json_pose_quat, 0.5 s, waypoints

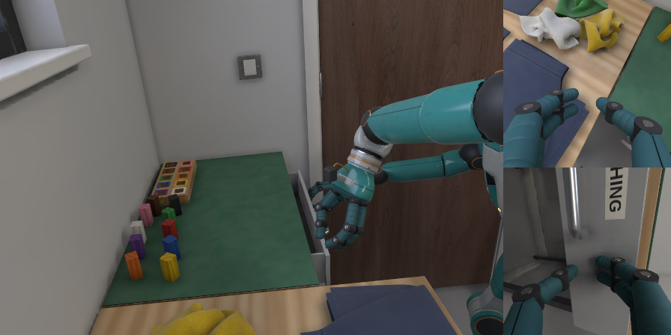R 597 -241 715, 90 29 -34, 32 11 94, 23, tips 0 -20 146, 12 19 147, -12 20 146. L 487 315 957, 39 38 -84, 70 -71 0, 22, tips 0 20 145, 12 -19 147, -12 -19 146. Base. Camera 413 980 1415, 28 -87 -41, -96 -26 -10
{"right": {"position": [0.597, -0.241, 0.715], "rotation": [0.341, 0.478, 0.662, 0.465], "gripper": 0.023, "thumb": [0.000, -0.020, 0.146], "index": [0.012, 0.019, 0.147], "middle": [-0.012, 0.020, 0.146]}, "left": {"position": [0.487, 0.315, 0.957], "rotation": [0.107, -0.887, -0.362, -0.266], "gripper": 0.022, "thumb": [0.000, 0.020, 0.145], "index": [0.012, -0.019, 0.147], "middle": [-0.012, -0.019, 0.146]}, "base": [0.000, 0.000, 0.000]}

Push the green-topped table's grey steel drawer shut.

{"right": {"position": [0.630, -0.231, 0.716], "rotation": [0.335, 0.482, 0.666, 0.460], "gripper": 0.025, "thumb": [0.000, -0.021, 0.146], "index": [0.012, 0.021, 0.147], "middle": [-0.012, 0.023, 0.148]}, "left": {"position": [0.487, 0.315, 0.956], "gripper": 0.023, "thumb": [0.000, 0.021, 0.145], "index": [0.012, -0.019, 0.146], "middle": [-0.012, -0.020, 0.146]}}
